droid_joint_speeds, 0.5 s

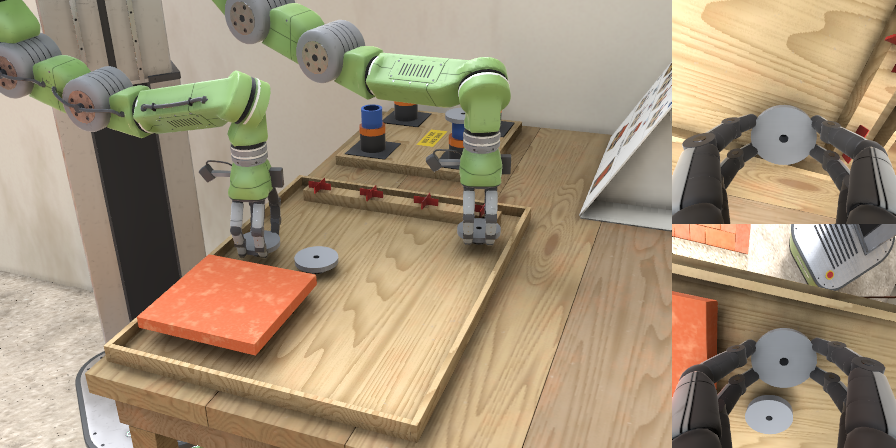R joints -42 16 46 40 134 128 28, 460 141 848, 0 0 -100, -85 53 0, 58, tips 19 -37 146, 18 37 147, -18 37 147, -18 -37 146. L joints 31 49 10 33 143 114 82, 586 500 847, 1 0 -100, -87 49 -1, 57, tips 19 36 146, 18 -37 146, -18 -37 146, -18 37 146. Torso joints 689. Base. Camera 1688 -152 1515, -84 30 -46, 36 93 -5

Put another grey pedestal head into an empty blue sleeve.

[0.15, 0.13, 0.46, -0.28, -0.42, 0.59, -0.41, 0.66, 0.000, 0.006, -0.001, 0.000, -0.007, -0.002, 0.000, -0.007, -0.002, 0.000, 0.007, -0.002, -0.12, -0.04, 0.50, -0.05, -0.40, 0.66, -0.80, 0.67, 0.000, 0.000, 0.000, 0.000, 0.000, 0.000, 0.000, 0.000, 0.000, 0.000, 0.000, 0.000, 0.000, 0.000, 0.000, 0.000]
